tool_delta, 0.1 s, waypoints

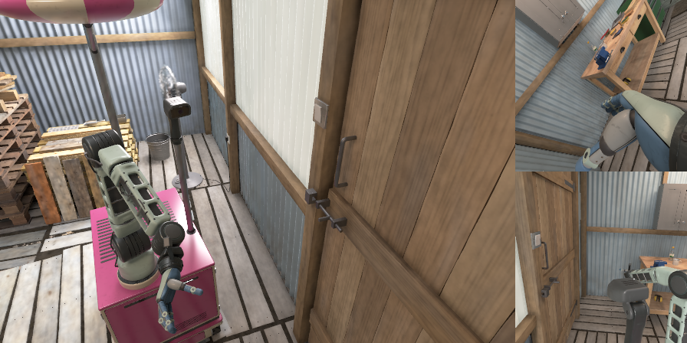R -179 667 439, 79 12 -60, -60 34 -73, 81, tips 13 -10 103, 18 89 104, 3 89 105, -11 90 102, -24 88 86. Camera 1754, 0 52 85, 100 0 0

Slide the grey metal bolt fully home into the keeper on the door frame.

R500500500500500500492i496500500m500463488r500464495l502480506
